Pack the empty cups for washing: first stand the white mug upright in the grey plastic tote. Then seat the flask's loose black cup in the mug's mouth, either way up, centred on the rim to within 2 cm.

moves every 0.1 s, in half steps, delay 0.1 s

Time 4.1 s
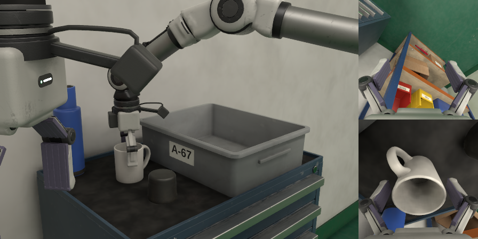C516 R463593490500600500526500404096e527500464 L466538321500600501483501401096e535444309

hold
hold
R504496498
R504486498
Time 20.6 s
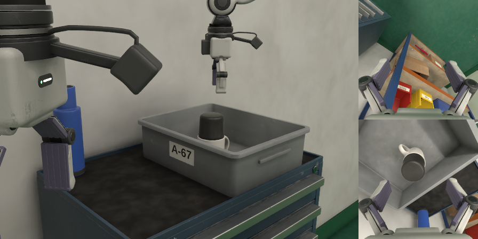C516 R521550505500600500500500400095e595466497 L466538321500600501483501401096e534445309

hold
hold
hold
hold
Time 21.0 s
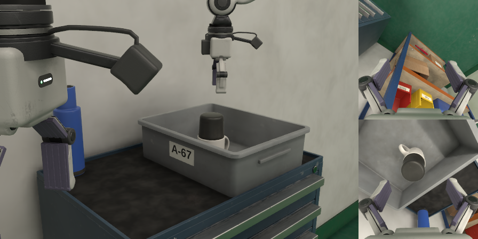C516 R521550505500600500500500400095e595466497 L466538321500600501483501401096e534445309

done
